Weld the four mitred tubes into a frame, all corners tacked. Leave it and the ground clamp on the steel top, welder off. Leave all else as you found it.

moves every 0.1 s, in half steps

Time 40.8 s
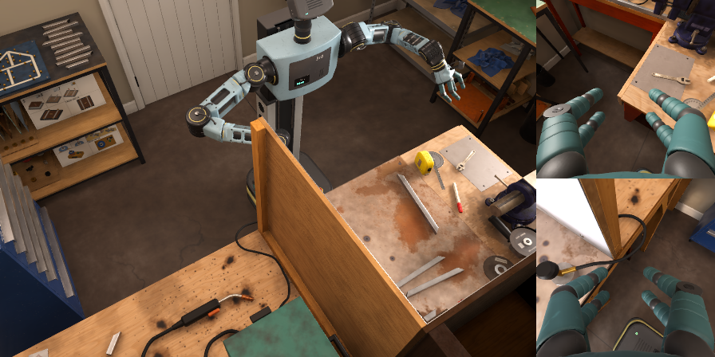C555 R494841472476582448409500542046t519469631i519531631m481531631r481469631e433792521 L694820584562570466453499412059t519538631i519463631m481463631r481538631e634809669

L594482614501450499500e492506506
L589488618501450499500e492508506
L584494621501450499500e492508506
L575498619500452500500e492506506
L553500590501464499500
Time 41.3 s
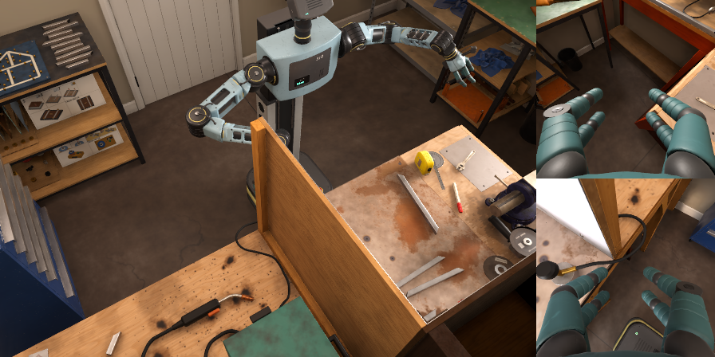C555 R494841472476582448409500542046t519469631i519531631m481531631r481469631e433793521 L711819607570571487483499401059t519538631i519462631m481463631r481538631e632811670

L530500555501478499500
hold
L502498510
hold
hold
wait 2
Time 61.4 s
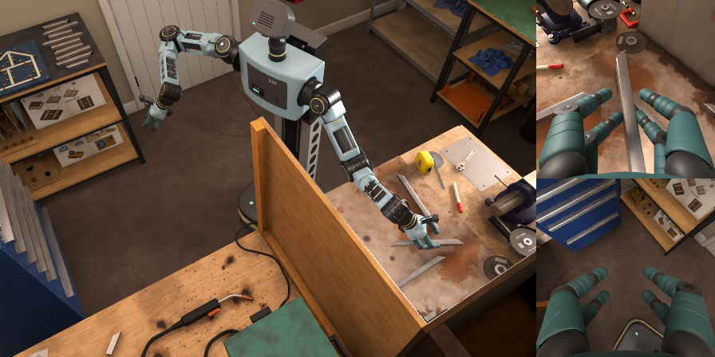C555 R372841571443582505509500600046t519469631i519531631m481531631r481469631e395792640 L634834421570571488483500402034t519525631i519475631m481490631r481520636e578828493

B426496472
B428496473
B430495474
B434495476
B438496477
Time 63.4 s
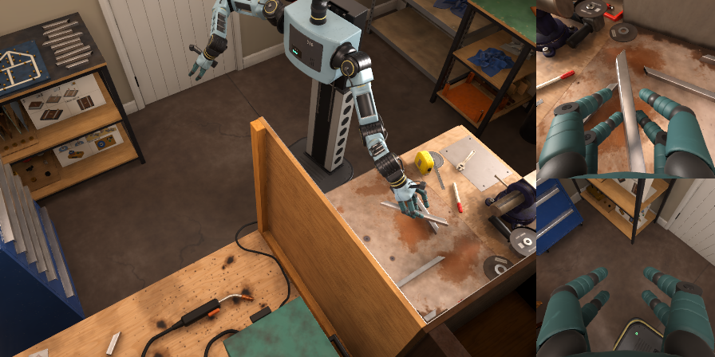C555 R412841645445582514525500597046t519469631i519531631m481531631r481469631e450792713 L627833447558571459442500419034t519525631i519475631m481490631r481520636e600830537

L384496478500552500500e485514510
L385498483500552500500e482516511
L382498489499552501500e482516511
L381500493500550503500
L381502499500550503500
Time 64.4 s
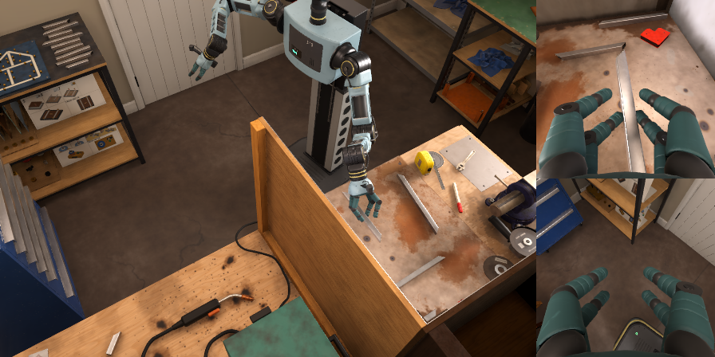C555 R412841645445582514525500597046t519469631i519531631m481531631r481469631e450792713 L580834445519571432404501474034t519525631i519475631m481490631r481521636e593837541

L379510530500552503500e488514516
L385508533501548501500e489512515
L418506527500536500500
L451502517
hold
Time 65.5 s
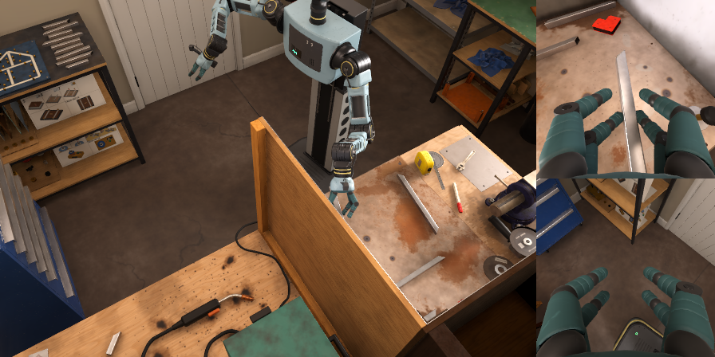C555 R412841645445582514525500597046t519469631i519531631m481531631r481469631e450792713 L561840449498571430400500503034t519525631i519475631m481490631r481521636e593840546

L513598504499522501500
L510582504499516501500
L506562503
L503542503e510506515
L502530504
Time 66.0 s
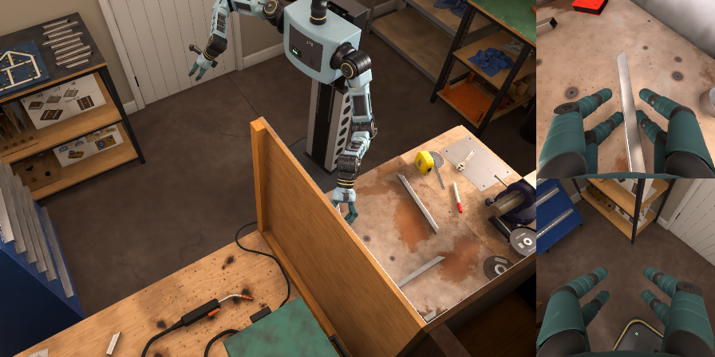C555 R412841645445582514525500597046t519469631i519531631m481531631r481469631e450792713 L563856449490571430401500514034t519525631i519475631m481490631r481521636e596844554

L502518504
hold
hold
hold
hold
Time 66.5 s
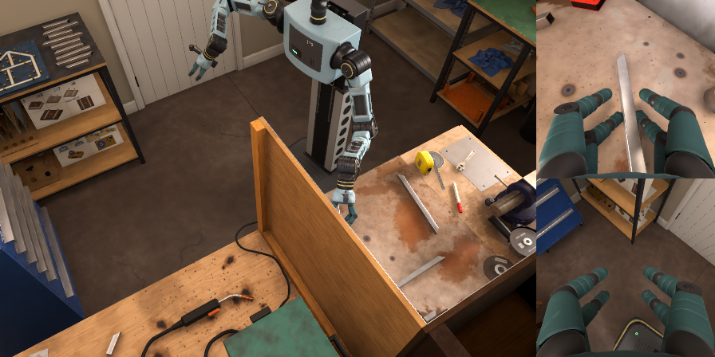C555 R412841645445582514525500597046t519469631i519531631m481531631r481469631e450792713 L563857449490571430401499514034t519525631i519475631m481490631r481520636e597844554

Lm500499500r500494499
Lm500501500r500501500
Lt500502500i500498500m500498500r500503500
Lt500505500i500495500m500497499r500505499
Lt500503500i500497500m500497499r500506499
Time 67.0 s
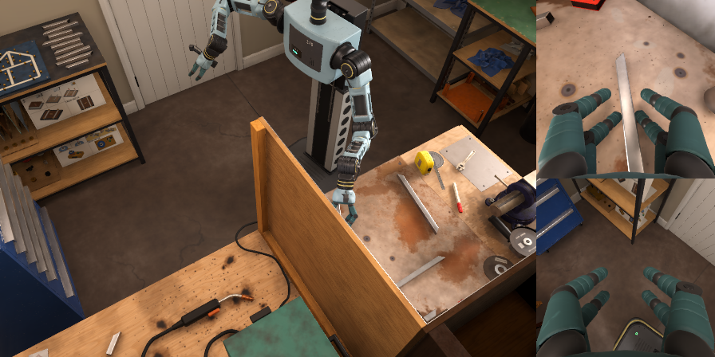C555 R412841645445582514525500597046t519469631i519531631m481531631r481469631e450792713 L563858449490571430401499514040t519528631i519472631m481487631r481522635e597844554

L500498500t500499500i500501500
L501478501t500497500i500503500r500505500
L500450503r500504501
L503416511m500491501r500505499
L505398518t500499500m500490501r500504498
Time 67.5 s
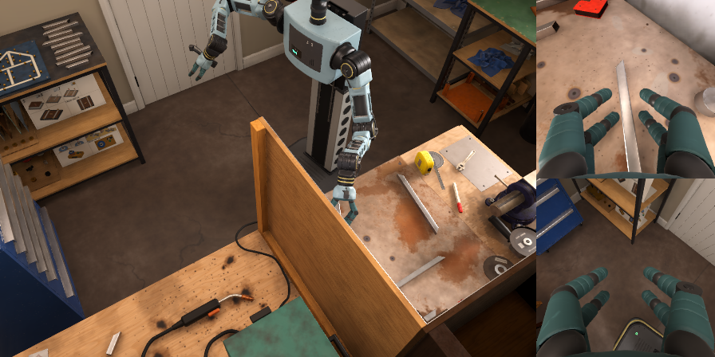C555 R412841645445582514525500597046t519469631i519531631m481531631r481469631e450792713 L563850450490571430401500514035t519526631i519474631m481482631r481528634e597843553

L505418518r500500497
L503450511r500498498
Lr500497498
hold
Lr500498499
hold
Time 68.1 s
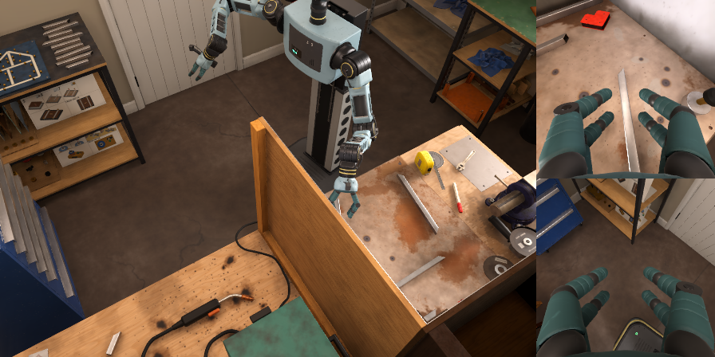C555 R412841645445582514525500597046t519469631i519531631m481531631r481469631e450792713 L563842452490571430401500514034t519525631i519475631m481476631r481526631e596842550

L509498502
L545492501500492500500e520498505
L589488501500486500500
L626484502500478500500
L643484507500476500500
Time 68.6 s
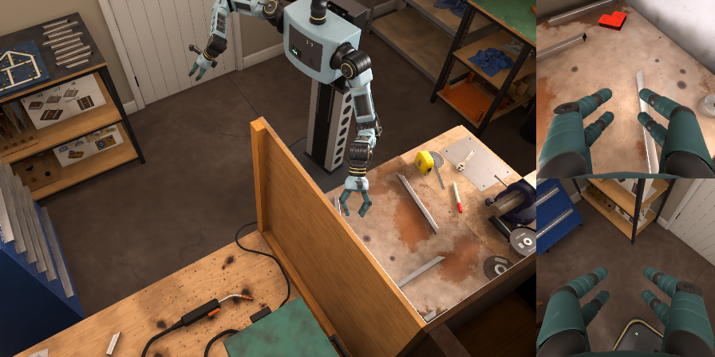C555 R412841645445582514525500597046t519469631i519531631m481531631r481469631e450792713 L576840452495571430400499507034t519525631i519475631m481475631r481525631e600842551

L648486514499474499500
L648488520500474497500e539500528
L650490527500474497500e538500530
L648494534501474499500e535502533
L647498541500474500500e530504538
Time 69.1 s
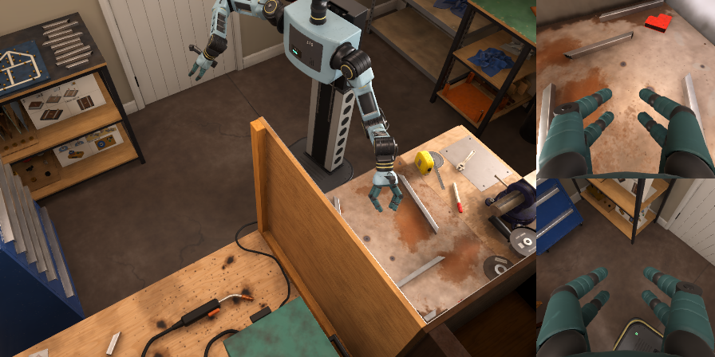C555 R412841645445582514525500597046t519469631i519531631m481531631r481469631e450792713 L602838455506571430400500492034t519525631i519475631m481475631r481525631e607842557

L645502547500472500500e526506540
L641504554501472499500e523506543
L640508558501472499500e520508546
L637510567501474499500e517508549
L627512569500474497500e515508549
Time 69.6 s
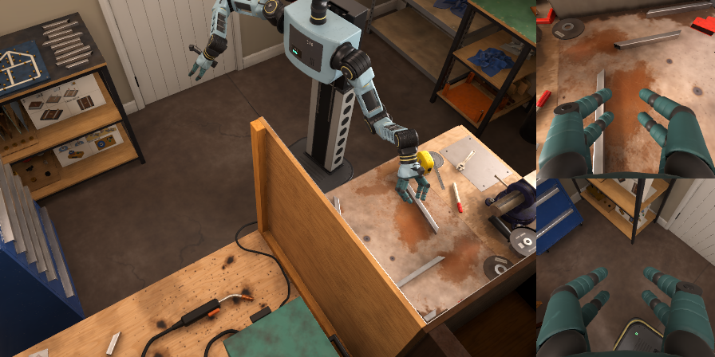C555 R412841645445582514525500597046t519469631i519531631m481531631r481469631e450792713 L632839466519571432404499473034t519525631i519475631m481475631r481525631e612843565

L594510554
L555506532500488497500
hold
hold
L503500503
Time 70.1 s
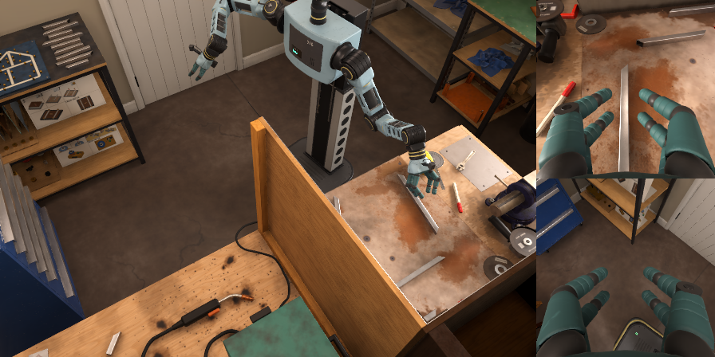C555 R412841645445582514525500597046t519469631i519531631m481531631r481469631e450792713 L641840472524571433406501467034t519525631i519475631m481475631r481525631e613844570

hold
L500506503
L501536501
L501570501
L501582501
L501576501
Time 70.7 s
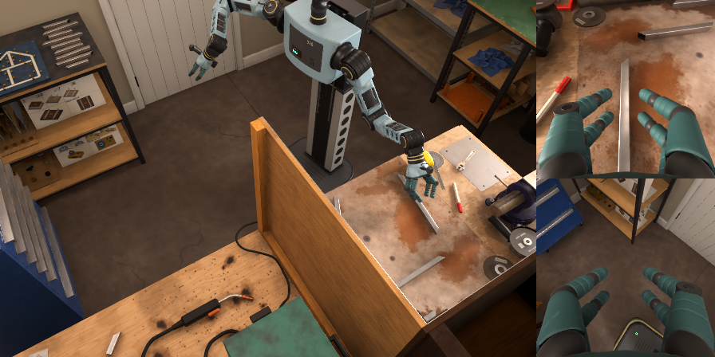C555 R412841645445582514525500597046t519469631i519531631m481531631r481469631e450792713 L641848472524571434406501467034t519525631i519475631m481475631r481525631e611846573

L500562503
L500550503
L500534503
hold
L501506501
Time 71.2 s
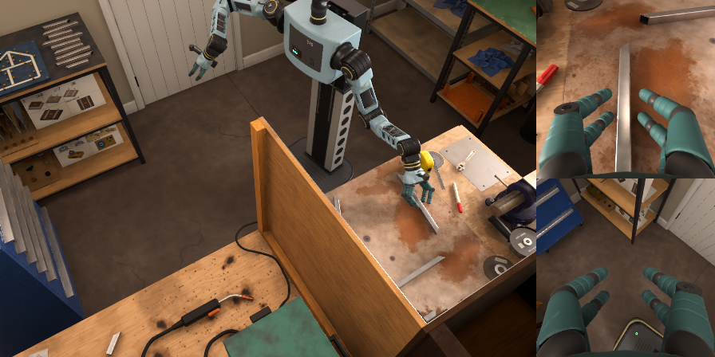C555 R412841645445582514525500597046t519469631i519531631m481531631r481469631e450792713 L641858472524571433406501467034t519525631i519475631m481475631r481525631e608848576

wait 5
L501500501
hold
hold
Lm500509501r500492501
hold
Lm500510500r500493502
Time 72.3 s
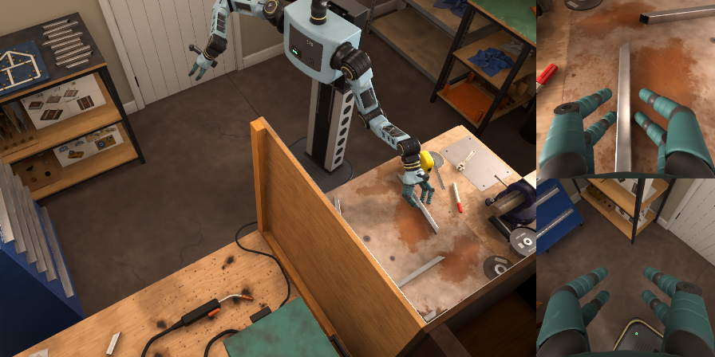C555 R412841645445582514525500597046t519469631i519531631m481531631r481469631e450792713 L641858472524571433406501467034t519525631i519475631m481481632r481520632e608848576

Lm500511499r500493502
Lm500512498r500493501
L501502499m500513497r500491500
Lm500515495r500491499
Lm500515494
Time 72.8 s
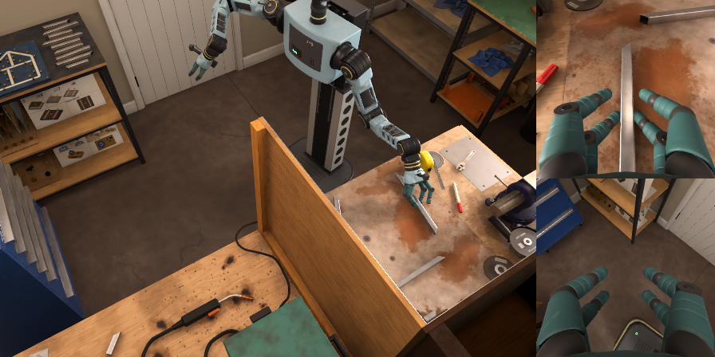C555 R412841645445582514525500597046t519469631i519531631m481531631r481469631e450792713 L641858472524571433406500467034t519525631i519475631m481487633r481518635e608848576

Lm500514494
Lm500513495
Lm500512495
Lm500511495
Lm500510496
Lm500509496
L501498499
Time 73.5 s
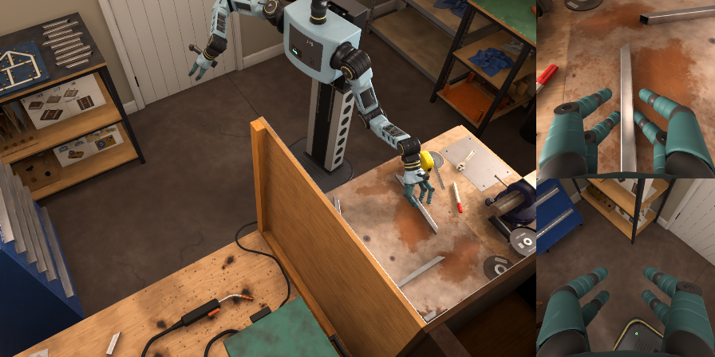C555 R412841645445582514525500597046t519469631i519531631m481531631r481469631e450792713 L641857472524571433406500467034t519525631i519475631m481487633r481518635e608848576

L501460499e517492488
L503416497e529484472
L503376500m500503498e538474456
L500364503m500504498e538470448
L502396504m500505497
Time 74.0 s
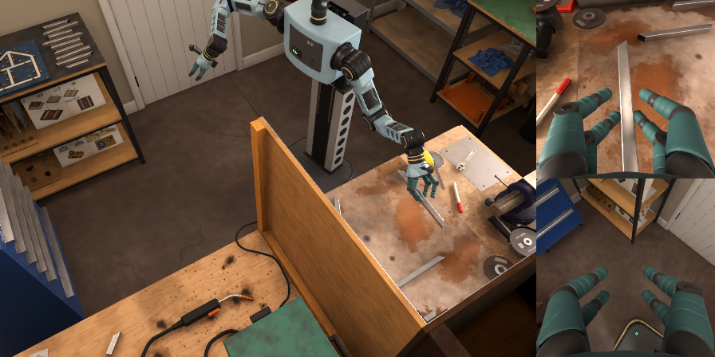C555 R412841645445582515525500597046t519469631i519531631m481531631r481469631e450792713 L642843471524571433406501467034t519525631i519475631m481486632r481517635e612845571

L500438503m500508496
Lm500510495
Lm500513495
hold
hold
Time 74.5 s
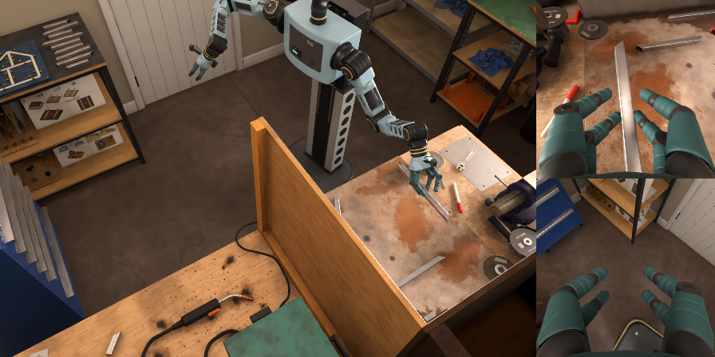C555 R412841645445582514525500597046t519469631i519531631m481531631r481469631e450792713 L641836471524571433406501467034t519525631i519475631m481487631r481518635e614843567

Le514494508
Le543480521
Le569464534
Le584450542
Le587440542
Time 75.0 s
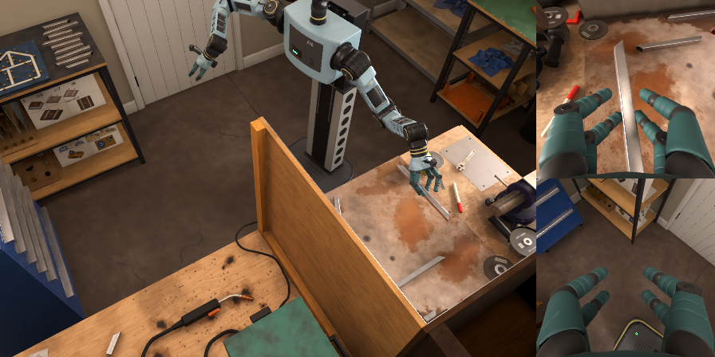C555 R412841645445582514525500597046t519469631i519531631m481531631r481469631e450792713 L641836471524571434406501466034t519525631i519475631m481489631r481519636e623839572

Le585432541
Le579428535
Le556442525
hold
hold
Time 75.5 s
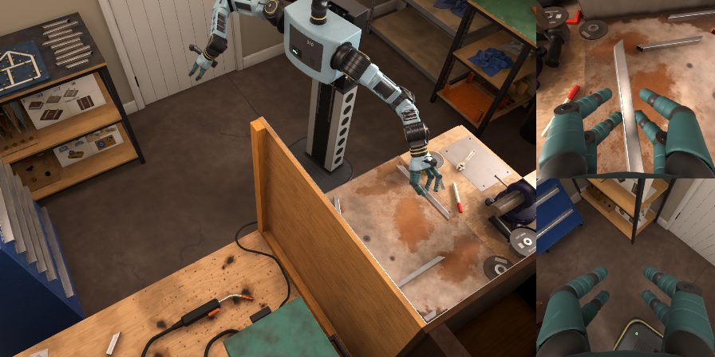C555 R412841645445582514525500597046t519469631i519531631m481531631r481469631e450792713 L641836471524571434406501466034t519525631i519475631m481489631r481519636e636827578

hold
hold
L499496501499502501500
L486494492499516501500
L470490483500530503500
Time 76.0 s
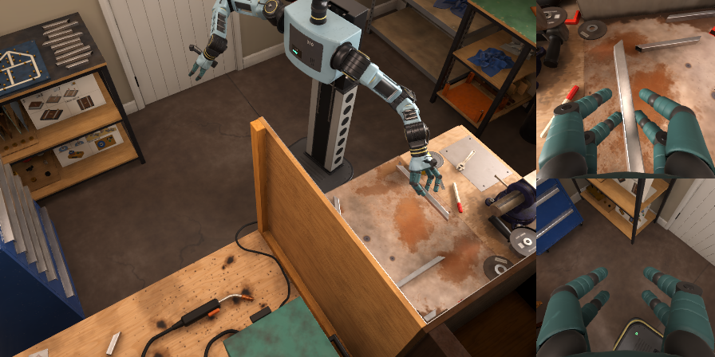C555 R412841645445582514525500597046t519469631i519531631m481531631r481469631e450792713 L641836471524571433406500467034t519525631i519475631m481489631r481519636e636826578

L455488475499542501500
L447486472499548501500
L444488472500550500500e509484481
L444488475500550500500e511482480
L443490480500550500500e509482478
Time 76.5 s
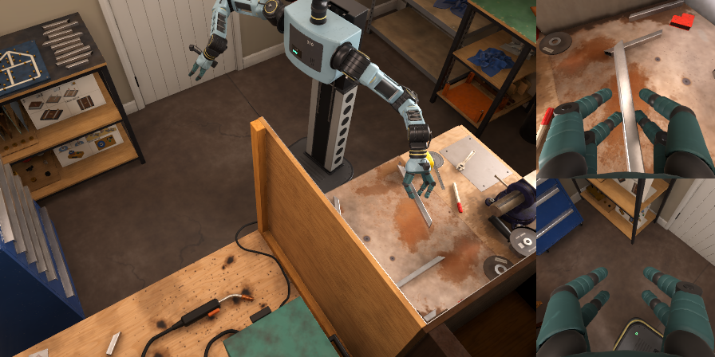C555 R412841645445582514525500597046t519469631i519531631m481531631r481469631e450792713 L631834465501571429400500498034t519525631i519475631m481489631r481519636e638824574

L441490484499550501500e506486479
L441490487499550501500
L443490491499550501500
L443492497499552501500
L445494501500552500500
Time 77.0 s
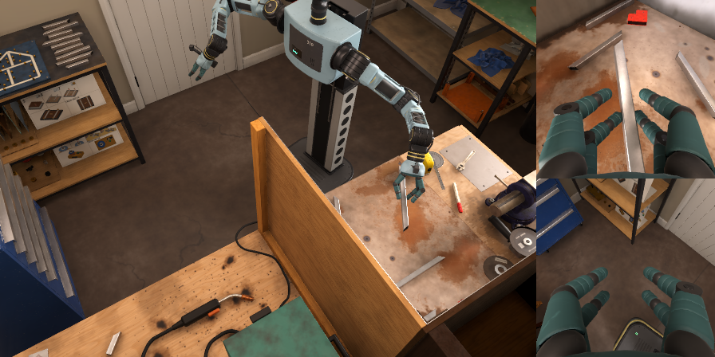C555 R412841645445582514525500597046t519469631i519531631m481531631r481469631e450792713 L619833462478571433405500531034t519525631i519475631m481489631r481519636e638822570

L445494504500552500500
L448494506500550500500
L451496512499550501500
L452498516499550501500
L455498519499550501500
